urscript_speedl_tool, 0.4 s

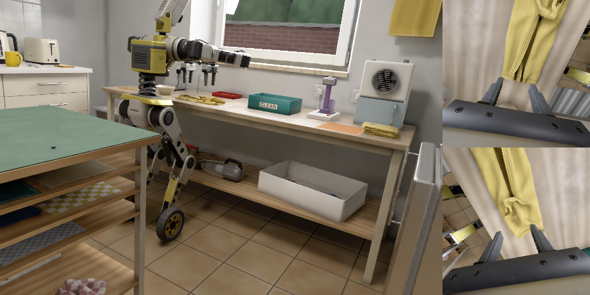R -59 211 2185, 1 100 3, 65 -3 76, 58. L -216 220 2336, -1 100 0, -53 -1 -85, 54. Base. Camera 1121, 2 28 96, 100 -8 0

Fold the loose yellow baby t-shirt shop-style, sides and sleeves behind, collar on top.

speedl(in_tool([0.027, -0.044, 0.077, -0.04, 0.01, 0.25]), a=5) # right
rq_move(175) # right
speedl(in_tool([-0.024, -0.019, 0.080, 0.01, 0.00, 0.00]), a=5) # left
rq_move(188) # left
set_base([0.000, 0.000, 0.000])
